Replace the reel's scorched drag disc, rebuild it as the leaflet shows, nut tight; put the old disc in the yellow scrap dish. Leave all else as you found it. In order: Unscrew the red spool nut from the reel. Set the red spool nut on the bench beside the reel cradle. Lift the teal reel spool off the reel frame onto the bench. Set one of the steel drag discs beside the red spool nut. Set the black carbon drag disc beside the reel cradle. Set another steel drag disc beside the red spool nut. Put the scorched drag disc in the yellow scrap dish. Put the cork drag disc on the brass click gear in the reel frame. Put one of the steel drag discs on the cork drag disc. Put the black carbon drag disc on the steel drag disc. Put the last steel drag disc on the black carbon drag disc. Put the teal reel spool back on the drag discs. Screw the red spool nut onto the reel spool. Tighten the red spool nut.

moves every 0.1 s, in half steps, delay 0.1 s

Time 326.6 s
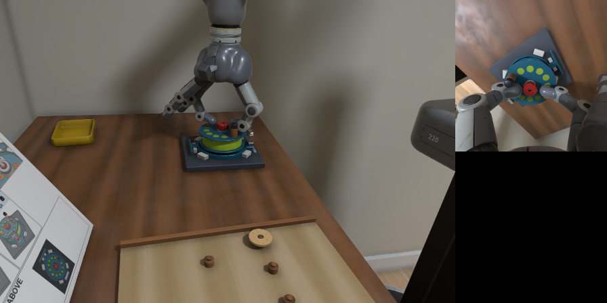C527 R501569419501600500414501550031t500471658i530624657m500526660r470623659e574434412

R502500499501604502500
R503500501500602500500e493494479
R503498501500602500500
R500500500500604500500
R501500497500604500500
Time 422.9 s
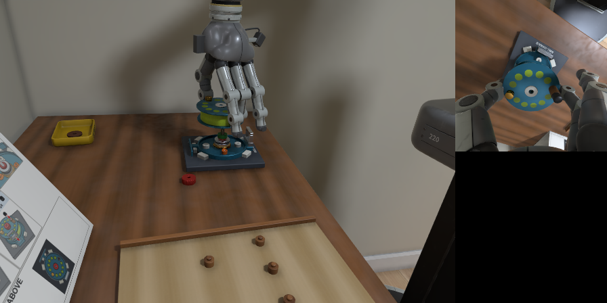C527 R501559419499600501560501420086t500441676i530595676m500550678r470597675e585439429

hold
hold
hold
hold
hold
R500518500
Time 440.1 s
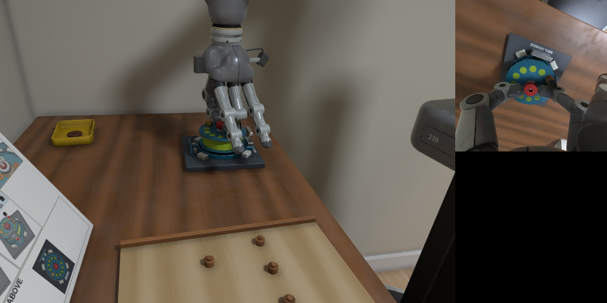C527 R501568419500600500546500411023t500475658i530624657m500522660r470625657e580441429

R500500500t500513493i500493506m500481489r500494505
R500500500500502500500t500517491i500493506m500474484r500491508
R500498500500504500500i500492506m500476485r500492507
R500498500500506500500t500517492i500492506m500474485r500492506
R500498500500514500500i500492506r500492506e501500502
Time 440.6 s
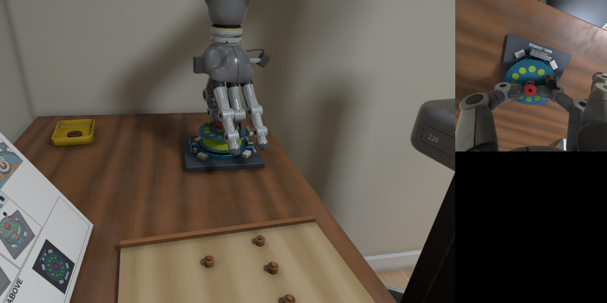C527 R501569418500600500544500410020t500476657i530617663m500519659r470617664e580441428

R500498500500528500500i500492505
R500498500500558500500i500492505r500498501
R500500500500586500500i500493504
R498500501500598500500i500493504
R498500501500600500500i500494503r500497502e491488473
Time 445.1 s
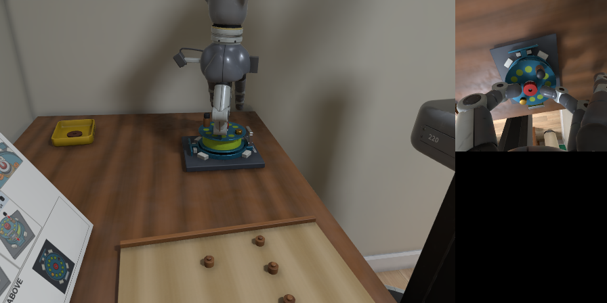C527 R501569419500600500488500599032t500471658i530622659m500527660r470622659e571432403

R500500500500398500500r500501499
R499500498500398500500
R499500498500398500500e511508530
R499500498499398498500
R500500500499398498500
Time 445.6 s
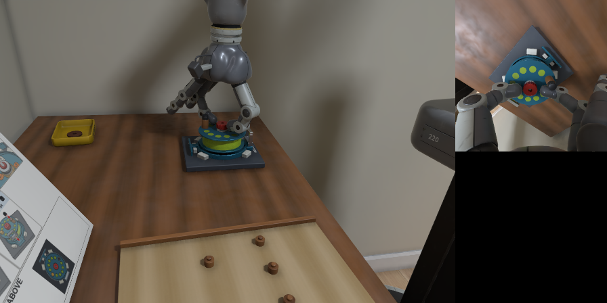C527 R501569419500600500415500553032t500471658i530625657m500527660r470624657e573433408

R499500498500398500500
R501500497500398500500
R501500497500398500500e510510533
R499500498500398500500
R500500500500398500500
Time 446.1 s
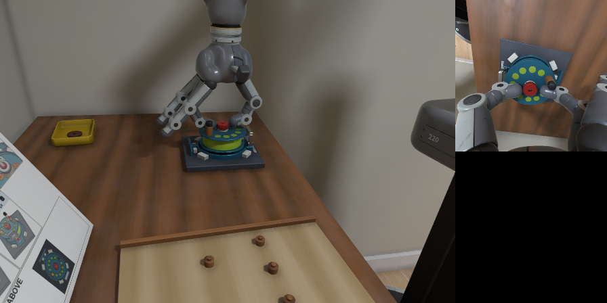C527 R501569419500600500414500449032t500471658i530625657m500527660r470624657e576435418

R502500499500398500500
R502500499500398500500
R500500500500398500500e510516533
R502500499502398499500
R502500499502398499500
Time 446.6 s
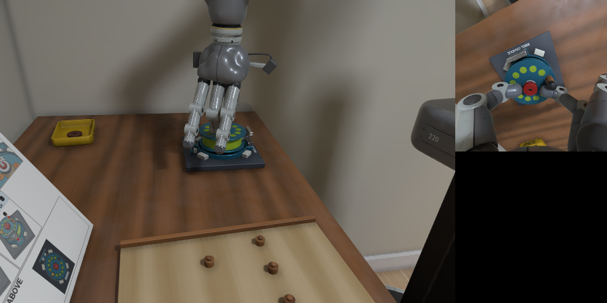C527 R501568418500600500485500401032t500471658i530625657m500527660r470624657e579438424

R502500499500406500500
R500502500500442500500e508514523
hold
R500500500500498500500
hold
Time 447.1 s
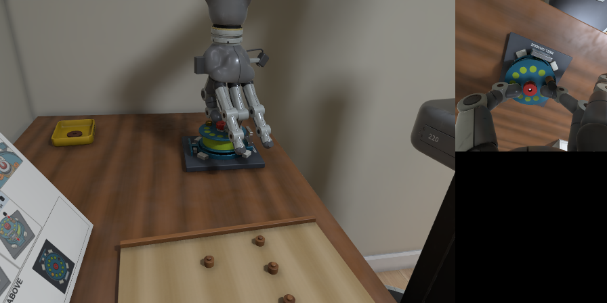C527 R501569419500600500549500413032t500471658i530625657m500527660r470624657e581441430

hold
hold
R499500498500502500500t500505500m500495500
R500500500500504500500
R500500500500504500500m500495500
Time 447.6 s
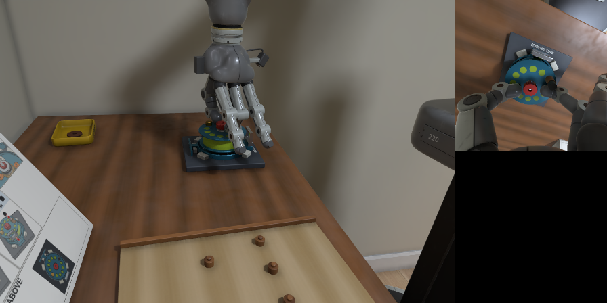C527 R501569418500600500548500412028t500473658i530625657m500524660r470624657e581441430

Rt500498500m500495500
R502500499500502500500t500499500m500499500
R502500499500504500500t500505497i500498502m500490495r500497503
R500500500500504500500t500513493i500494505m500481489r500493506
R500500500500504500500t500517490i500491508m500475484r500493506
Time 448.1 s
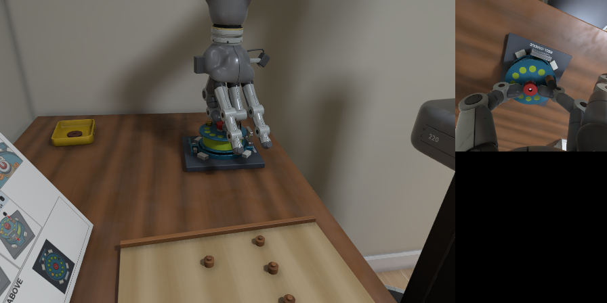C527 R501569418500600500546500411023t500474658i530624657m500521660r470624657e581441429

R500498500500504500500i500492507m500476486r500492506
R500498500500504500500t500517492i500492506m500475486r500492506
R500498500500514500500i500492506r500492506
R500498500500528500500m500474485r500492505
R499500498500558500500i500498501r500492505
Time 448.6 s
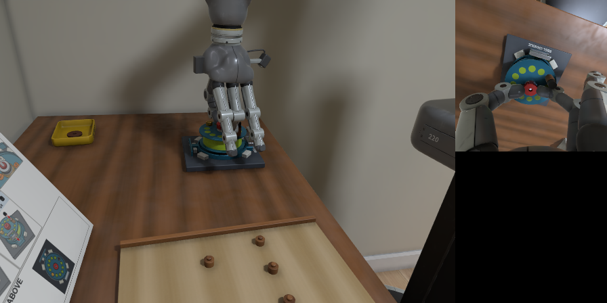C527 R501569419500600500539501408019t500477657i530610669m500520659r470612667e580441429

R497500499500586500500
R497500499498598501500r500493504
R498500501498600501500i500497502r500494503
R499500503500600500500i500495503e492490477
R499500503500600500500r500496502
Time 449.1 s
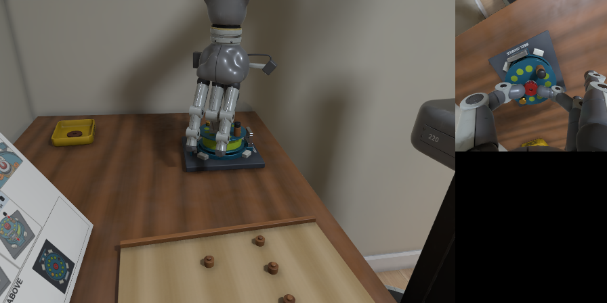C527 R501569418500600500455500411019t500477657i530607671m500520660r470601674e577437421

R499500503500600500500i500498501r500496502
R498500501500598500500i500498501m500473484
R498500501498600501500
R501500502498600501500
R501500502500600500500i500498501r500498500e493492479
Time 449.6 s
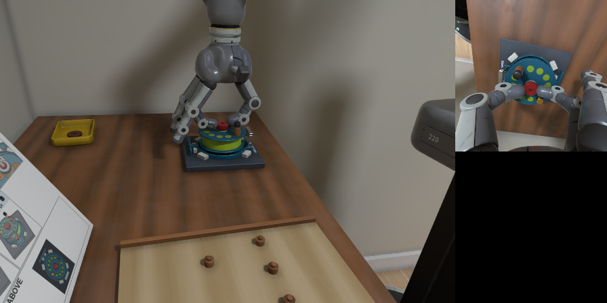C527 R501569419500600500403500476019t500477657i530602673m500520660r470597676e575435414

R501500502500598500500
R501500502501598502500
R501500502501600502500
R501500502500600500500
R501500502500600500500i500498501e493496479
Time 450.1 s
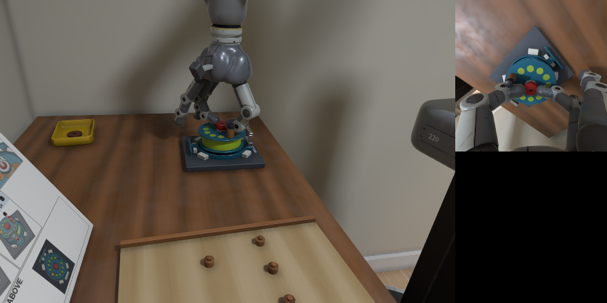C527 R501569419500600500425500566019t500477657i530601674m500520660r470594676e573432407

R501500502500600500500
R501500502500598500500
R500500500500598500500
R500500500502600499500
R500500500502600499500e492498477
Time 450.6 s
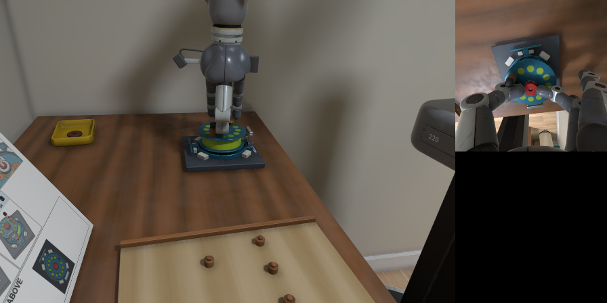C527 R502569419500600499511501599019t500477657i530599675m500519660r470594676e571431400

R500500500501600502500
R500500500501600502500
R500500500500598500500
R500500500499598498500
R500500500499594498500e490500482
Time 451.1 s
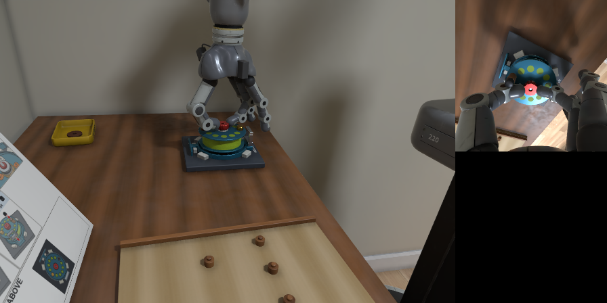C527 R502569419499600500588501548019t500477657i530599675m500520660r470594676e569431394

R500500500502558499500
hold
hold
hold
Rt500508496m500485492
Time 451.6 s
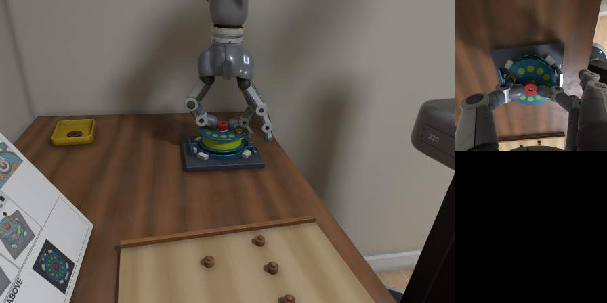C527 R502569419500600501600500505019t500477657i530599675m500520660r470594676e567431391

R500500500499496498500t500500501m500499500
Rt500498500m500501500
R500500500500490500500t500497500m500502500
R500502500500454500500t500496499m500503499
R501502502500416500500t500495500i500507496m500505499r500509496
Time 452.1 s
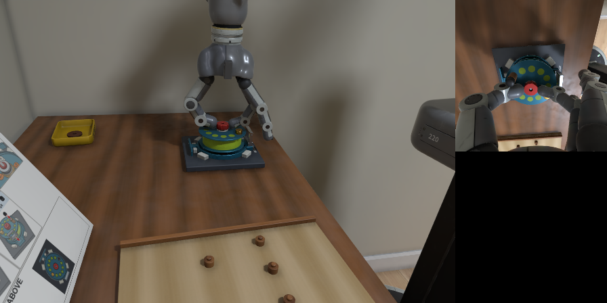C527 R502569419500600501599500513024t500474657i530599675m500522660r470594676e567431391

R501500502500398500500t500497500i500515491r500516491
R500498500500396500500i500515490m500502500r500517491
R500500500499398498500t500500501i500513491r500516490e511502530
R498502501499398498500i500511491r500513491
R499500503500396500500i500510492r500511491
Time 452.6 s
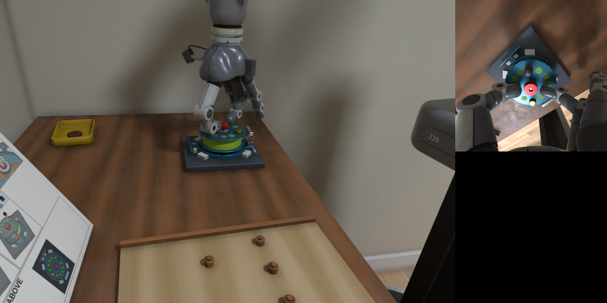C527 R502569419500600500546500589032t500471657i530616664m500526660r470615665e569431397

R498498501500396500500
R499498498500398500500
R498500501500398500500i500501499r500502498e511506530
R500500500499398498500
R500500500499400498500
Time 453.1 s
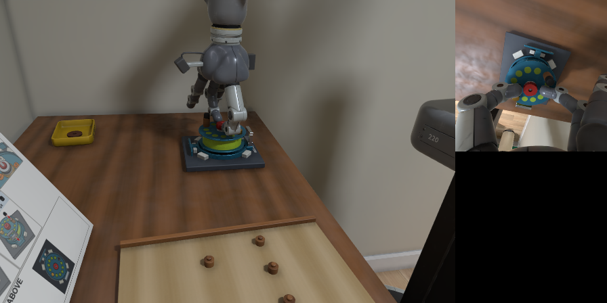C527 R501569419500600501450499587031t500471658i530624658m500526660r470624657e572432404

R499502498500398500500
R499500498500398500500i500502498
R499500498500398500500e510508533
R497500499499398498500
R500500500499398498500
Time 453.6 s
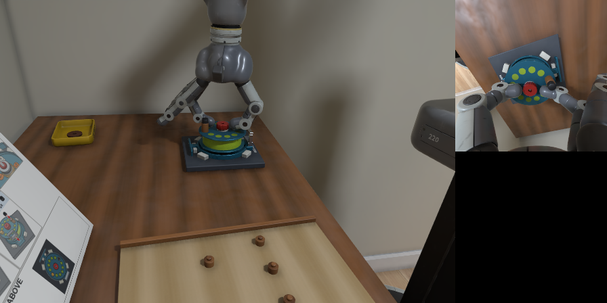C527 R501569419500600500400500506031t500471658i530623659m500526660r470624657e574434411

R499500498500398500500
R501500497500398500500
R502500499500398500500e512512532
R502500499500398500500
R502502499500398500500
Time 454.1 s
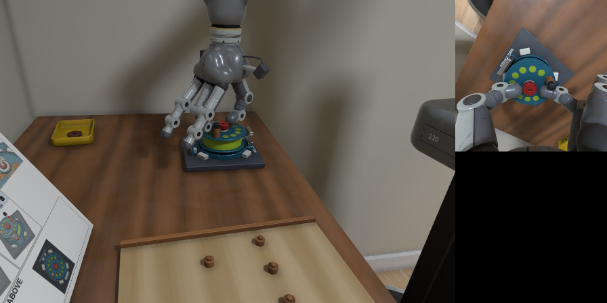C527 R501569419500600500440500420031t500471658i530623659m500526660r470624657e577436419

R502500499500398500500
R502500499500398500500e510518533
R502500499502398499500
R502500499502406499500
R500500500500442500500
